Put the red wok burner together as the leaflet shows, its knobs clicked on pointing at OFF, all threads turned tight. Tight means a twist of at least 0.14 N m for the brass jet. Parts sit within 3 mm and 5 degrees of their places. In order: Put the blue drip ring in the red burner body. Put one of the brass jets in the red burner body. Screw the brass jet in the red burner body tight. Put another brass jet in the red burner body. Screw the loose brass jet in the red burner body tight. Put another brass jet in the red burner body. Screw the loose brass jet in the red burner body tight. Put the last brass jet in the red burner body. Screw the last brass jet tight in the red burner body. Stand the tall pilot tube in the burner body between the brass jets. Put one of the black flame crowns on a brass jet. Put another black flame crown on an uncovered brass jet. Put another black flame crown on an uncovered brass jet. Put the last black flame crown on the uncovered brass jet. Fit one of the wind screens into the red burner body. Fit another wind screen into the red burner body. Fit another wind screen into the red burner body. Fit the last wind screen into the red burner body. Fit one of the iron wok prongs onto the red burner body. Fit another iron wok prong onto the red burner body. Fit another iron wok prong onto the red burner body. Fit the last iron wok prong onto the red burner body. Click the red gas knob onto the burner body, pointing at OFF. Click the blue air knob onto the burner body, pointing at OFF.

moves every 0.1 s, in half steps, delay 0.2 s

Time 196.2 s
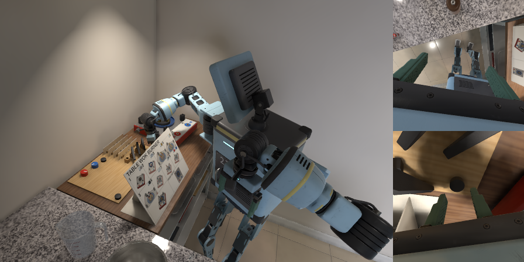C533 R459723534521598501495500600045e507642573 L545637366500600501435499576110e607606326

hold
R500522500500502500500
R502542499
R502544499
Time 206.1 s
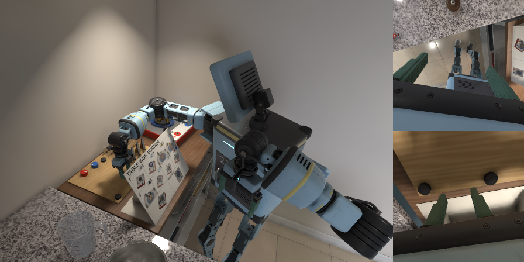C533 R429715458511599496536499593045e459647526 L545637366500600501435499576110e607605326

R485536431499514503500
R492530462500508500500
hold
hold
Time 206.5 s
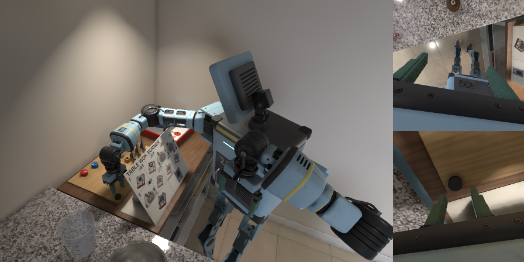C533 R425722442510599496546499589045e455650510 L545637366500600501435499576110e607606326

hold
hold
hold
R495524503
R492546506498500501500
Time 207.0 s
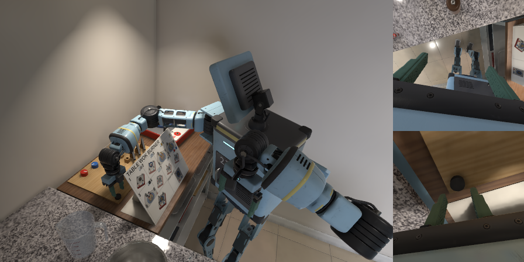C533 R425722442510599496546499589045e455650510 L545637366500600501435499576110e607606326

R493550504
R498538501
R500522500
hold
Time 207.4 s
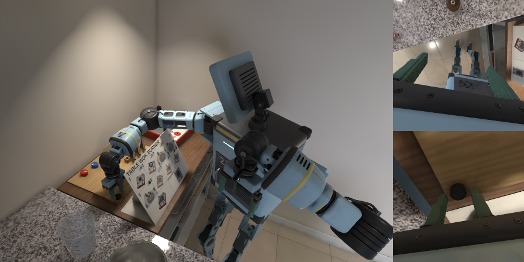C533 R424730443509599495546500589045e455654509 L545637366500600501435499576110e607606326

hold
hold
R503500501500500500476
hold
R500500500
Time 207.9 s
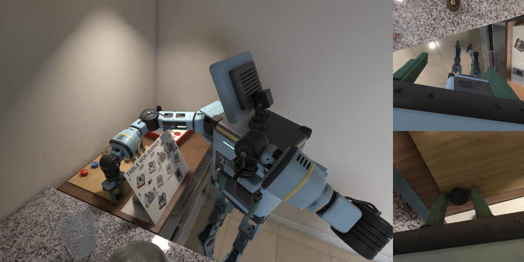C533 R424732443509599495546500589045e455654509 L545637366500600501435499576110e607606326

hold
R499494503
R503468522500496500500
R508442548500492500500
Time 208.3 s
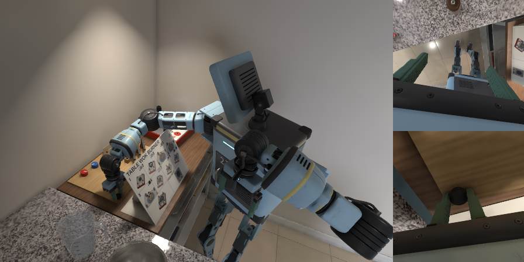C533 R424732443509599495546500589031e455654509 L545637366500600501435499576110e607606326

R515444584500486500500
R523464613500480500500
R523476624500478500500
R521480625502478499500
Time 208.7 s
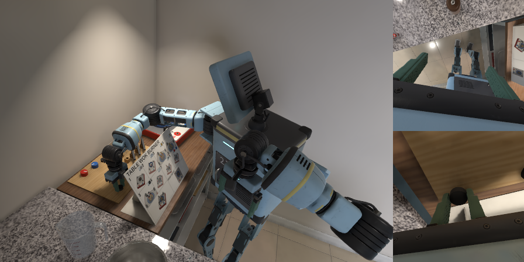C533 R427722456509600496539501592031e460649527 L545637366500600501435499576110e607606326

R522478623502480499500
R522478623500480500500
R523478624500478500500
R523478624502478499500
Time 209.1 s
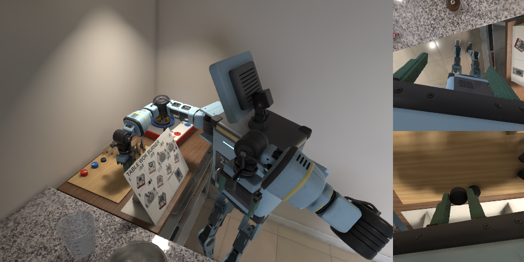C533 R432717484509600497523501597031e472646548 L545637366500600501435499576110e607606326

R522478623502480499500
R522478623502480499500e577496561
R523478624500478500500e580500555
R523478624500478500500e581498549
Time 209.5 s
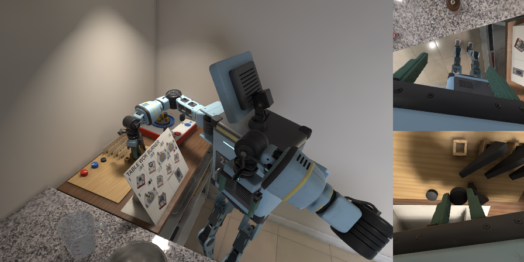C533 R437712511510600499507500600031e489644564 L545637366500600501435499576110e607606326

R523478624502480499500e574496539
R520476624502480499500e573496533
R521480625502478499500e568496526
R522478623500478500500e562494521
